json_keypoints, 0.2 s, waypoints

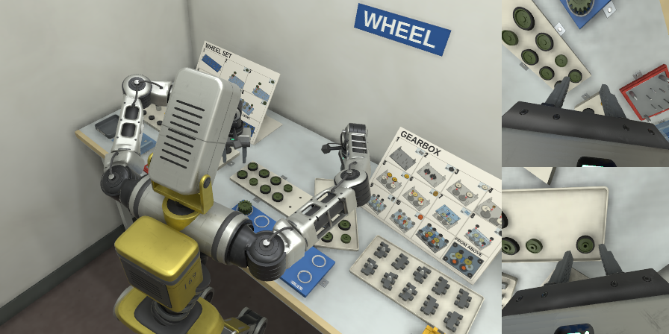R 604 -234 51, 0 0 -100, 82 57 0, 49. L 434 116 122, 1 0 -100, -47 88 -1, 56. Base. Camera -424 -460 1045, 63 37 -68, 51 -86 0
{"right": {"points": [604.7, -234.0, 171.1, 576.0, -253.9, 51.2, 632.7, -214.3, 51.0]}, "left": {"points": [433.3, 116.7, 241.8, 416.0, 149.9, 121.6, 451.9, 82.4, 122.1]}, "base": [0.0, 0.0, 0.000]}

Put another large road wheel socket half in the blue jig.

{"right": {"points": [604.7, -234.2, 169.6, 576.1, -254.0, 49.7, 632.8, -214.5, 49.5]}, "left": {"points": [433.9, 115.8, 241.6, 415.9, 149.8, 121.6, 451.9, 82.4, 121.5]}, "base": [0.1, 0.0, 0.000]}
